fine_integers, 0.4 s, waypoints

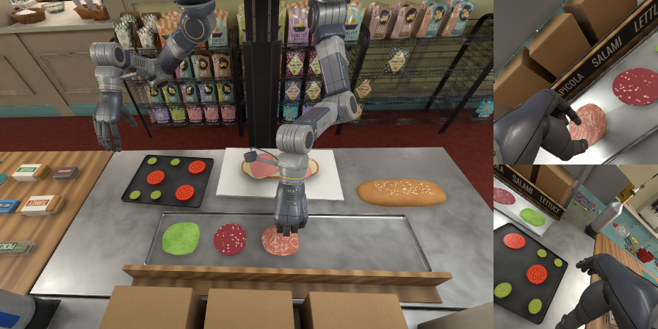R 400 -434 156, 0 0 -100, 100 -9 0, 96, tips 15 -12 123, 21 106 124, 4 106 125, -13 107 122, -28 104 102. L 653 53 56, -1 0 -100, -100 8 1, 18, tips 13 -16 125, 16 -56 125, 6 -44 74, -10 -40 66, -22 -39 59. Base. Camera 941 6 617, -67 -7 -74, -5 100 -5
39954,-43447,15562,-23163,-21197,-23,9600,1495,-1203,12307,2111,10565,12424,395,10633,12532,-1254,10668,12163,-2814,10436,10223,65281,5293,5573,21241,-23090,-56,1841,1273,-1619,12456,1620,-5570,12538,626,-4351,7404,-970,-4023,6573,-2153,-3923,5915,0,0,0

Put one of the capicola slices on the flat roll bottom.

39965,-43454,15554,-23166,-21200,-17,9600,1492,-1200,12307,2112,10562,12425,393,10631,12533,-1256,10666,12164,-2815,10434,10224,65277,5292,5569,21237,-23091,-59,2495,1209,-956,12452,1563,-5542,12558,627,-4348,7362,-971,-4027,6590,-2133,-3923,5917,-1,-9,2
